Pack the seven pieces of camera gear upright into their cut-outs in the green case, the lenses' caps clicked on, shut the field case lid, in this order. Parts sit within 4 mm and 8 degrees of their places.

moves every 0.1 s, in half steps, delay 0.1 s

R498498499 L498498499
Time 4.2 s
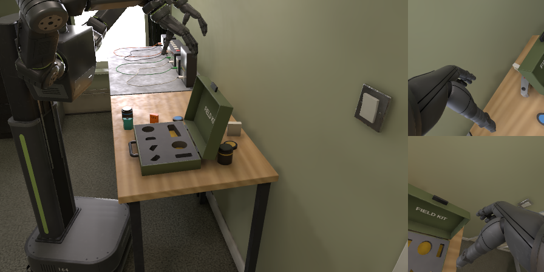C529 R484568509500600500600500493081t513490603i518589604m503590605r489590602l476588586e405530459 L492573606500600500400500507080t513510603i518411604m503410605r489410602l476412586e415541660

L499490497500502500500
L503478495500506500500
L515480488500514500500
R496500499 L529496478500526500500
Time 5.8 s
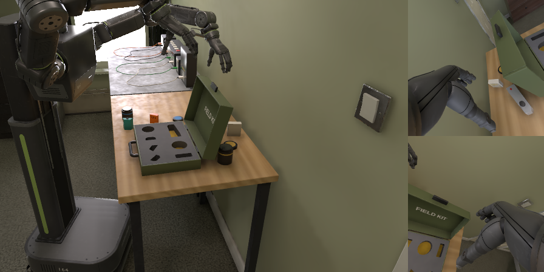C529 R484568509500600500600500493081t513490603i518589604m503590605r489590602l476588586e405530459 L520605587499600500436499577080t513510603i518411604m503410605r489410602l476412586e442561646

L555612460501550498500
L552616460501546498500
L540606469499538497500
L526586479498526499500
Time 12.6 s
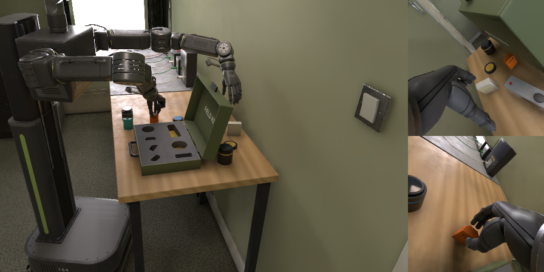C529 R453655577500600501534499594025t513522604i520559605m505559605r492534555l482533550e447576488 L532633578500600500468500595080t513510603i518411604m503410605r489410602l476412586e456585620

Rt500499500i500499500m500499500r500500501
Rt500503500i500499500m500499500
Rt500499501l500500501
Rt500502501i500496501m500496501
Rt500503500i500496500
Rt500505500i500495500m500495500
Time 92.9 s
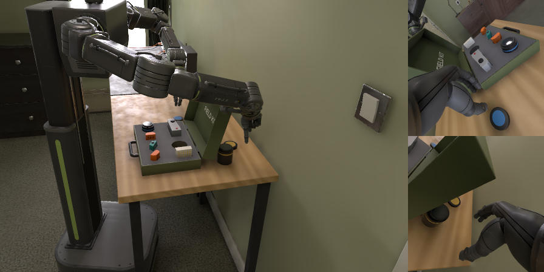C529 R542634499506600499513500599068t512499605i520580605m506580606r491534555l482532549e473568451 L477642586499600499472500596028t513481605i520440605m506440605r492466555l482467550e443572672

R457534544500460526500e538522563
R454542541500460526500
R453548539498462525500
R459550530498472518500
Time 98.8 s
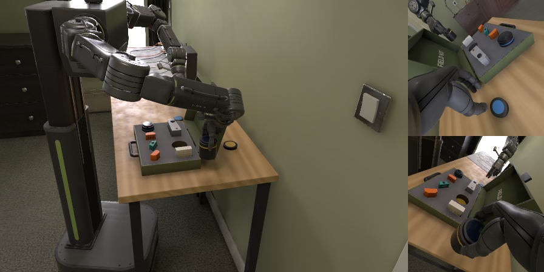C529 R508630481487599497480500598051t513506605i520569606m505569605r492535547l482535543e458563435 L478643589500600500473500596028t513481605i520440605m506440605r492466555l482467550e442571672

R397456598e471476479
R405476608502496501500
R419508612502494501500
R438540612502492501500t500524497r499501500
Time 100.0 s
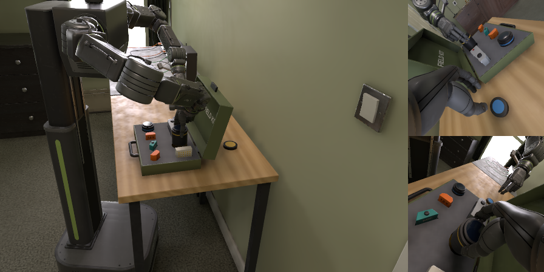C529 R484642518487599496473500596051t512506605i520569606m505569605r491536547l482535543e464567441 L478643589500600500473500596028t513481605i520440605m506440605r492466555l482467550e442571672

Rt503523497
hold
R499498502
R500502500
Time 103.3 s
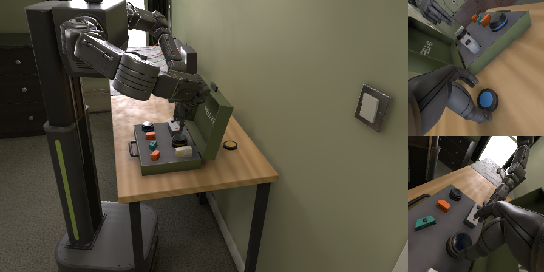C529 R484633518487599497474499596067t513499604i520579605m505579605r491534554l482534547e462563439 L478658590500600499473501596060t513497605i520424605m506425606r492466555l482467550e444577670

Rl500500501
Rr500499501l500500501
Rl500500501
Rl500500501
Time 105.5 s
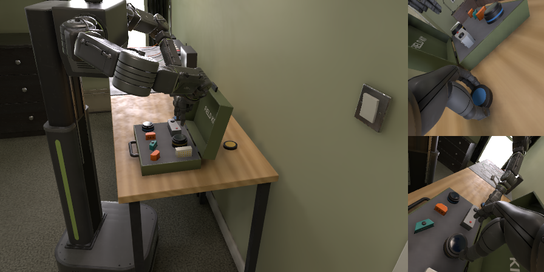C529 R485630518486599497474499596067t512499604i520579605m505579605r491533556l482532550e462562439 L478665590500600500473500596043t513489605i520433606m505433606r492466554l482467549e446581668

Lt501485498i499510499m500510498r500500498l501500498
Lr500500498l500500498
Lr500500498l500500498
hold
Lt500484497i499508498m499508498r500500498l500499498
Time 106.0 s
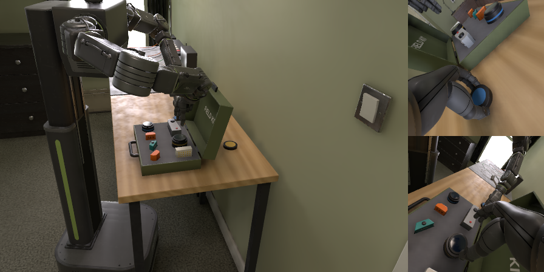C529 R485630518486599497474499596067t512499604i520579605m505579605r491533556l482532550e462562439 L478665590500600500473500596042t513489605i520434606m506434605r492467551l482467546e446581668

L497496498
L495482497
L492464490500504500500m500508498r500499498l500499499
L480440468500516500500e511480502
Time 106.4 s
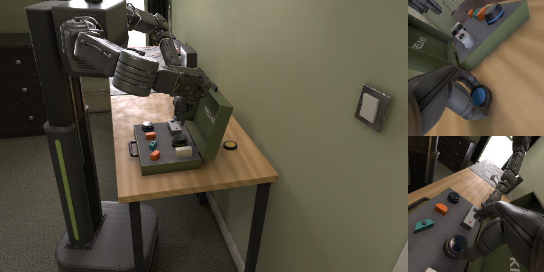C529 R485630518486599497474499596067t512499604i520579605m505579605r491533556l482532550e462562439 L478663590500600500474500596042t513489604i520435605m505434605r492466549l482466544e445580669

L467426445500528500500e525482495
L454420421500538500500
L445424409502544501500i499507499r499499499l500499499
L440430403502548501500
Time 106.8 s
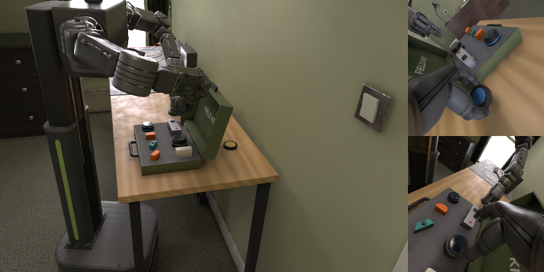C529 R485630518486599497474499596067t512499604i520579605m505579605r491533556l482532550e462562439 L473652581500600500488500599042t513489604i520435605m505434605r492466548l482465544e448578668

L438438402500550500500
L438444402499550502500
L437452399499550502500
L439462400499550502500
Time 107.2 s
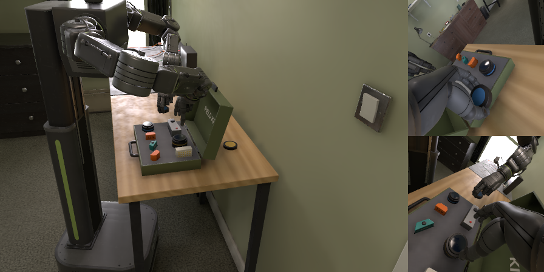C529 R485630518486599497474499596067t512499604i520579605m505579605r491533556l482532550e462562439 L463642565500600500516500599042t513489604i520434605m505434605r491465547l482464543e459580660

L440476403500550500500
L446500414500544500500
L454524431500536500500e552532410
L469542456499522502500e525530440
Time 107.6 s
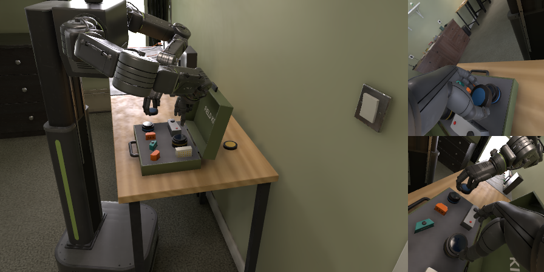C529 R485630518486599497474499596067t512499604i520579605m505579605r491533556l482532550e462562439 L453639550500600501543499591042t513489604i520434605m505434605r491465547l482464543e474585644

L482546476e509524468
L491534492498504499500
L496520499
hold
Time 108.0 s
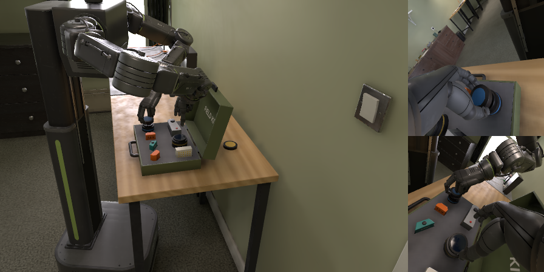C529 R485630518486599497474499596067t512499604i520579605m505579605r491533556l482532550e462562439 L451646545500600501549500587042t513489604i520434605m505434605r491465547l482464543e477590636

hold
R497500501
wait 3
L498498503
hold
hold
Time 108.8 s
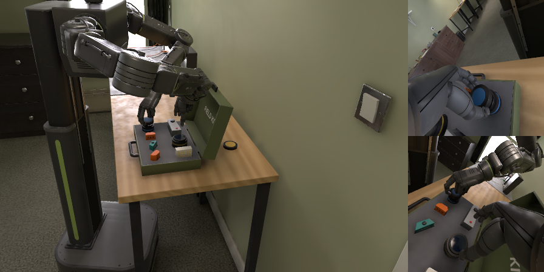C529 R485630518486599497474499596067t512499604i520579605m505579605r491533556l482532550e462562439 L451647545500600500549500587042t513489604i520434605m505434605r491465547l482464543e477590636

hold
L498502503497500501500
L498504503494500498500
L498506506492500497500
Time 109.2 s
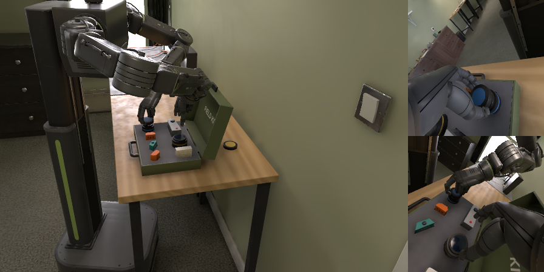C529 R485630518486599497474499596067t512499604i520579605m505579605r491533556l482532550e462562439 L451647546500600499549501587042t513489604i520434605m505434605r491465547l482464543e476590637

L498506506491500496500
L497508505
L496512502
L497512501
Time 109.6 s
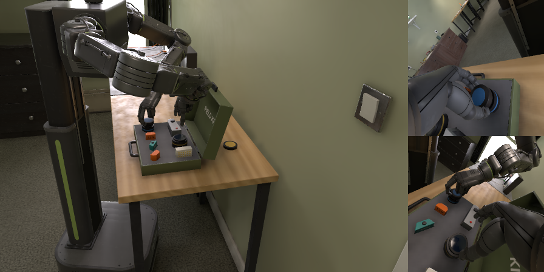C529 R485630518486599497474499596067t512499604i520579605m505579605r491533556l482532550e462562439 L451648546501600495549503587042t513489604i520434605m505434605r491465547l482464543e474591639

L498510499
L500508500
L499506502
L499504502
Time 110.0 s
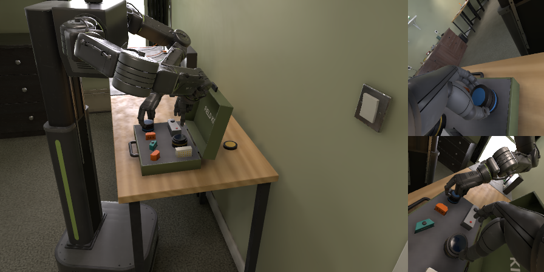C529 R485630518486599497474499596067t512499604i520579605m505579605r491533556l482532550e462562439 L451650546501600495549504587042t513489604i520434605m505434605r491465547l482464543e474592639

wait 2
Lt500492499i500504500m500504499
Lt500501500i500501500m500501500
Li500499500m500499500
Lt500501500i500498500m500498500
Lt500501500i500498500m500498500
L497500501t500502500i500497500m500497500
Lt500504500i500496500m500495500r500500502l500502502
Lt500503500r500501503l500501502
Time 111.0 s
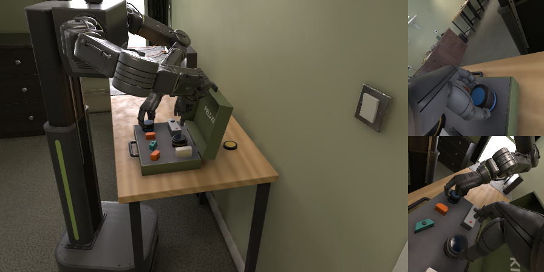C529 R485630518486599497474499596067t512499604i520579605m505579605r491533556l482532550e462562439 L451650546501600495549504587048t513492604i520431605m505431605r491465547l482464543e474592639

Lt500501500i500498500r500501506l500501503
hold
L499492502l501502503
L499476502r500500502l501501503
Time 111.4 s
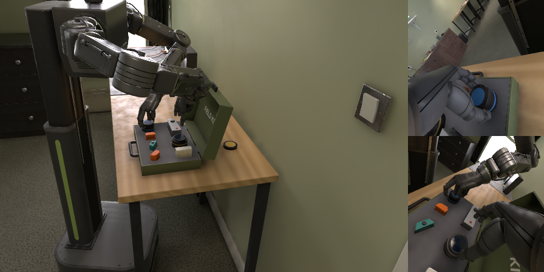C529 R485630518486599497474499596067t512499604i520579605m505579605r491533556l482532550e462562439 L451650546501600495549504587054t513494604i520428605m505427605r491466552l481466546e474592639

L501470503t500493500i500506500m500506500r500500502l501501504
L499476502t500488500i500512500m500511500
Lt500487500i500512500m500512500l500500501
Lt500498500i500501500m500501500
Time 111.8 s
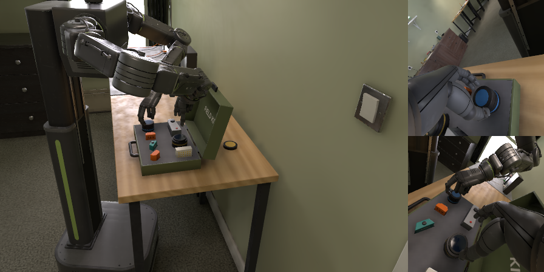C529 R485630518486599497474499596067t512499604i520579605m505579605r491533556l482532550e462562439 L451646547502600495549504587042t513488604i520434605m505433605r491466555l482468550e474590639

Lt500493499i500502499m500502499r500500499l500500499
Lt500498500i500502500m500504500r500500501l501500500
Lt500500501i500501500m500502500r500500501
Lt500497500i500502500m500502500r501500500
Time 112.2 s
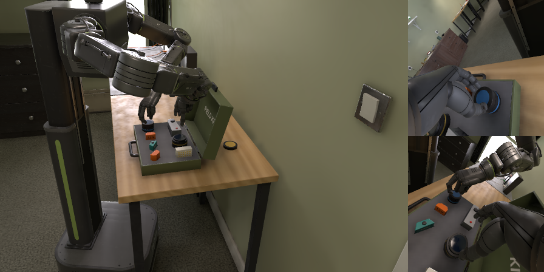C529 R485630518486599497474499596067t512499604i520579605m505579605r491533556l482532550e462562439 L451646547501600495549504587028t513480604i520440605m505440605r491466555l482467550e474590639

Lt500499500i500501500m500501500
Lt500496499m500502500
L499502502t501491498i499504500m500505499r500500498l500500498
L499508502t500499500i500500501m501500500r499500500l499500500
L499514502t500504501l500500501
L497518501i501499500m500498501l500500501
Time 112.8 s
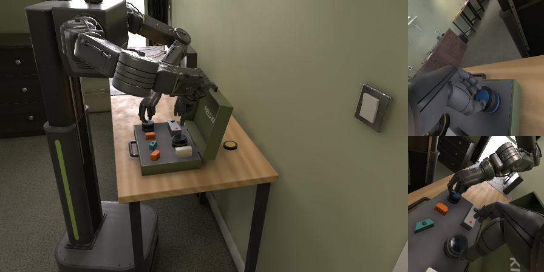C529 R485630518486599497474499596067t512499604i520579605m505579605r491533556l482532550e462562439 L451647547501600495549504587019t513474603i519443605m505443605r492466554l482467549e474590640

L497522501
L497526501t499506501
L499528502t499507502i500498500
Lt499507502
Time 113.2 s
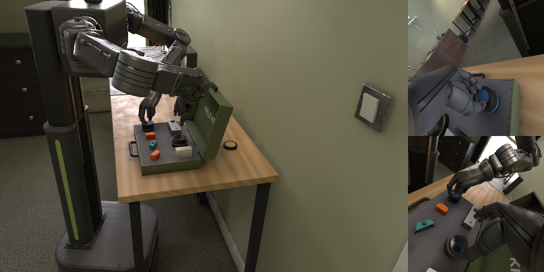C529 R484630518486599497474499596067t512499604i520579605m505579605r491533556l482532550e462562439 L451647546502600495549504587021t513476603i520443605m505441605r491466555l482467550e474591639

Lt499508502
Lt499509502
Lt499510503i500497501
Lt499510503m501500500
Lt500503502i500499501m500501500
Lt500498500i500502500m500504499r500500499l500499499
Lt501495499i500504499m500505498r500500497l501500498
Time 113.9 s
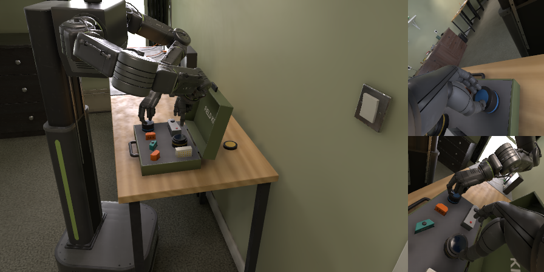C529 R484630518486599497474499596067t512499604i520579605m505579605r491533556l482532550e463562439 L451647546502600496549503587020t513476603i520442605m505443605r491466555l482467550e474591639

Lt501496499i500503499m500503499l501500498
L499526502t500497500i500503500l501500498
L499518502i500503500m500499500r500500498l500500498
L499508502r500500498l500500498
L499502502r500500498l500500498
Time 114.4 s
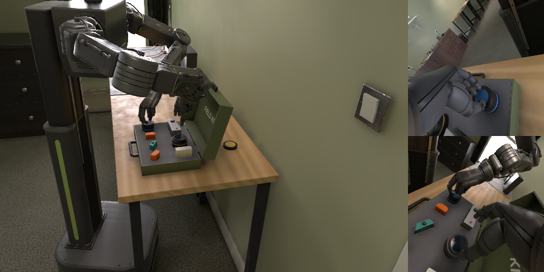C529 R485630518486599497474499596067t512499604i520579605m505579605r491533556l482532550e463562439 L451647547501600495549503587019t513475603i520442605m505445604r491466551l482467546e474591639

L499496502
L497494501t500503501i500499500m500496501l501500500
Lt500514502i500489501m500488502r500500502l500500501
Lt500520502i500483501m500483502r500499504l500500504
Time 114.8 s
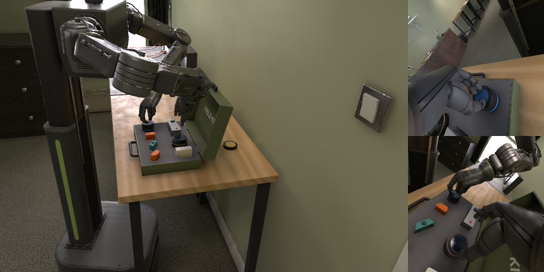C529 R485630518486599497474499596067t512499604i520579605m505579605r491533556l482532550e462562438 L451647547501600495549503587026t513478604i520440605m505440605r492466551l482467546e474590640

Lt500517500m500486500l500500504
Lr500499503
Lr500500502
Lt500501500
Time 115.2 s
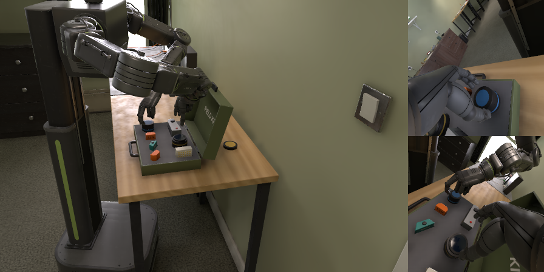C529 R485630518486599497474499596067t512499604i520579605m505579605r491533556l482532550e462562438 L451646547502600495549504587055t513494604i520427606m505427605r492465555l482467550e474590640

L497502501r500501501
L497508501
L497516501
L497516501
L500514500
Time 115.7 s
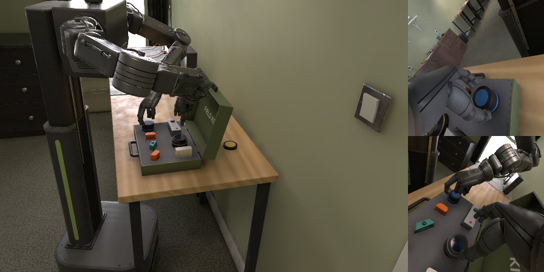C529 R485630518486599497474499596067t512499604i520579605m505579605r491533556l482532550e462562439 L451648547502600495549504587056t513495604i520427606m505426605r492466556l482467550e474591639

hold
hold
L497500501
Lt500496500i500502500m500503500
